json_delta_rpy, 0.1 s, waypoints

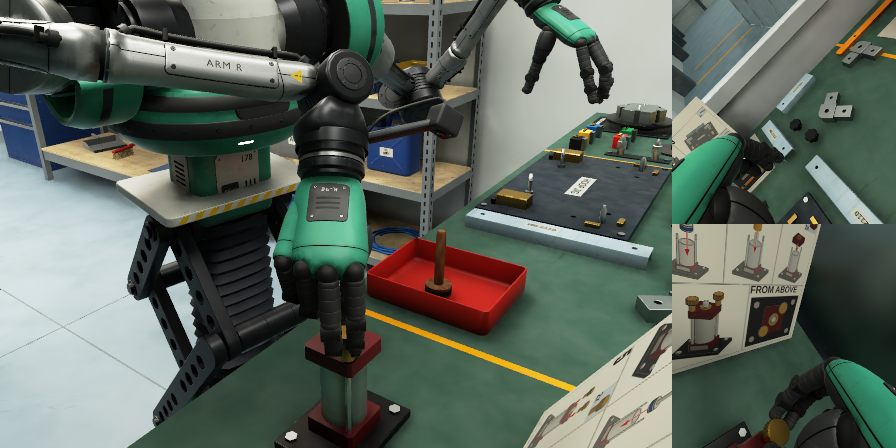R 460 -159 145, 0 2 -100, 68 -73 -1, 18, tips 15 29 124, 23 62 126, 6 61 126, -10 42 56, -22 41 51. L 315 447 258, 1 0 -100, -100 0 -1, 96, tips 15 12 123, 21 -106 124, 4 -106 125, -12 -107 122, -28 -104 102. Base. Camera 777 -443 435, -69 60 -40, 66 75 -2

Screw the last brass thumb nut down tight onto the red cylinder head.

{"right": {"position": {"x": -1.5, "y": 0.4, "z": -1.6}, "rotation": {"roll": -1.0, "pitch": 0.4, "yaw": -42.0}, "grip": 0.04, "thumb": {"thumb_x": 0.6, "thumb_y": 9.5, "thumb_z": -3.1}, "index": {"index_x": -1.3, "index_y": -6.9, "index_z": -2.1}, "middle": {"middle_x": -0.2, "middle_y": -7.0, "middle_z": -2.8}, "ring": {"ring_x": -0.2, "ring_y": 0.2, "ring_z": -0.3}, "little": {"little_x": 0.6, "little_y": -0.8, "little_z": 0.3}}, "left": {"position": {"x": -0.2, "y": 0.5, "z": 0.1}, "rotation": {"roll": -0.2, "pitch": 0.4, "yaw": 0.2}}, "base": {"forward": 0.5, "left": 0.5, "turn_left": 0.0}}
